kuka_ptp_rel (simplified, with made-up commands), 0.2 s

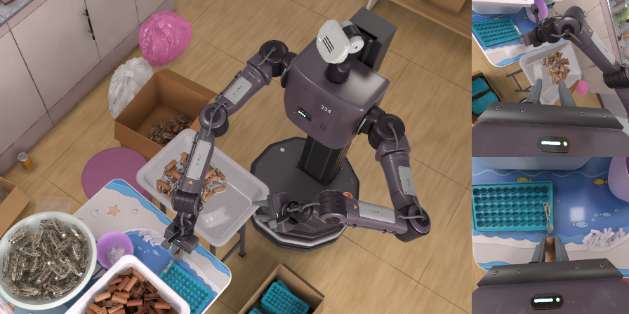R joints 79 6 -92 33 -61 -10 -72, 708 -107 39, 31 3 -95, 11 -99 0, 17. L joints 82 50 -58 104 -73 19 -57, 512 65 334, 14 -71 -70, -50 -66 57, 34. Torso joints 529. Camera 1114 388 1842, -40 -28 -87, -64 77 5

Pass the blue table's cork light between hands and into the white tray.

R: PTP_REL {A1 3.77, A2 3.38, A3 0.54, A4 6.85, A5 -3.69, A6 0.18, A7 4.82}
R: GRIP(11.5)
